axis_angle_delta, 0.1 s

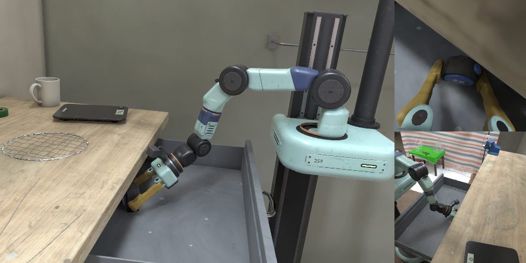R 73 -452 29, 38 -71 -59, -88 -47 0, 67. Camera 853 -251 473, -95 -5 -30, -8 99 8

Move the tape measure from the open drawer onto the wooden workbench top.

position: -0.1 0.4 0.1; rotation: -0.38 0.91 0.15 0.1; gripper: 5.8
